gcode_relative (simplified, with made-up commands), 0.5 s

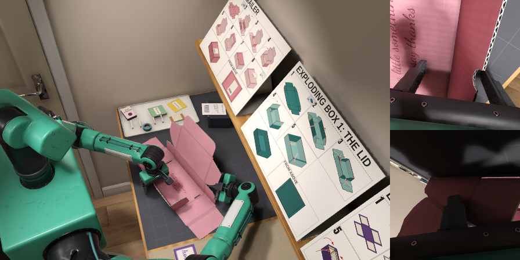R 600 80 58, -38 80 -47, -58 -60 -56, 0. L 410 185 14, 0 0 -100, -99 -12 0, 90. Base. Camera 141 -590 1335, 32 56 -76, 89 -46 4

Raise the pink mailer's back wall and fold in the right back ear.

T1 G91 G1 X32.1 Y-36.1 Z-15.8 A-11.1 B26.0 C-29.5 S0.0
T2 G91 G1 X0.0 Y0.0 Z0.0 A0.0 B0.0 C0.0 S90.1
